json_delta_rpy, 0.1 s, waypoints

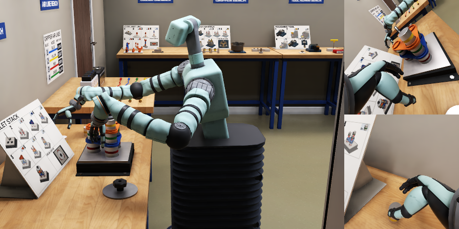R 718 -51 98, 1 57 -82, 100 -2 0, 53, tips 13 6 104, 17 72 105, 3 72 105. L 479 334 161, 0 0 -100, -55 84 0, 58, tips 12 -4 105, 18 -74 105, 3 -74 105. Base. Camera 225 1801 707, -2 -96 -28, -100 2 0

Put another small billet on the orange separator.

{"right": {"position": {"x": 0.1, "y": 1.0, "z": -3.0}, "rotation": {"roll": -0.5, "pitch": -0.5, "yaw": -0.2}, "thumb": {"thumb_x": 0.0, "thumb_y": -0.2, "thumb_z": 0.0}, "index": {"index_x": 0.0, "index_y": 0.2, "index_z": 0.0}, "middle": {"middle_x": 0.0, "middle_y": 0.2, "middle_z": 0.0}}, "left": {"position": {"x": -0.4, "y": 0.2, "z": 0.1}, "grip": 0.73, "thumb": {"thumb_x": 0.1, "thumb_y": 0.3, "thumb_z": 0.0}, "index": {"index_x": 0.0, "index_y": -0.4, "index_z": -0.1}, "middle": {"middle_x": 0.0, "middle_y": -0.2, "middle_z": 0.0}}, "base": {"forward": 0.1, "left": 0.0, "turn_left": 0.0}}
